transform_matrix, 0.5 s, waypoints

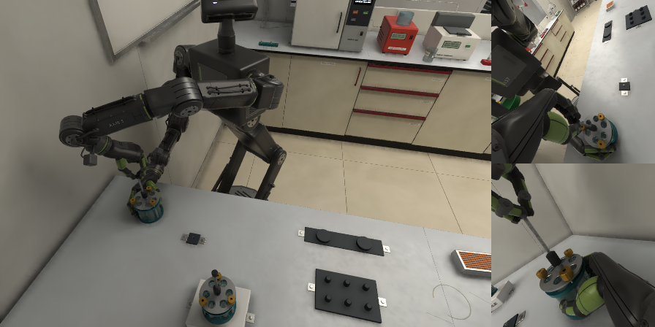R 515 85 37, 30 88 -36, 95 -28 12, 71, tips 15 11 124, 21 104 125, 4 91 126, -13 94 122, -27 93 108. L 515 83 202, 1 0 -100, 94 -34 1, 4, tips 15 -36 124, 24 -56 126, 5 -54 125, -10 -43 56, -22 -42 51. Base. Camera 726 740 824, -54 -49 -69, -68 73 1
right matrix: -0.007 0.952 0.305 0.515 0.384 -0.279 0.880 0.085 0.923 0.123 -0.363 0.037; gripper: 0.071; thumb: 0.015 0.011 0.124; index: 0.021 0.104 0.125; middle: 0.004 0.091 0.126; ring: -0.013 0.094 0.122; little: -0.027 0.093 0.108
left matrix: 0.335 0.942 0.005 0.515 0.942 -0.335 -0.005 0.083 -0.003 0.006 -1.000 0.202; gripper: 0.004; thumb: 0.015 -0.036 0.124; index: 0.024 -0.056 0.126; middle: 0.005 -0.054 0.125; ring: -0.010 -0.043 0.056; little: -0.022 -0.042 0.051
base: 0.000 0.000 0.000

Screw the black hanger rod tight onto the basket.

right matrix: -0.012 0.952 0.306 0.515 0.389 -0.277 0.879 0.085 0.921 0.130 -0.367 0.037; gripper: 0.056; thumb: 0.015 0.035 0.121; index: 0.022 0.094 0.128; middle: 0.004 0.082 0.125; ring: -0.013 0.090 0.122
left matrix: 0.051 0.999 0.003 0.514 0.999 -0.051 -0.001 0.082 -0.001 0.003 -1.000 0.202; gripper: 0.011; thumb: 0.015 -0.031 0.124; index: 0.024 -0.061 0.126; middle: 0.005 -0.059 0.125; little: -0.021 -0.041 0.052
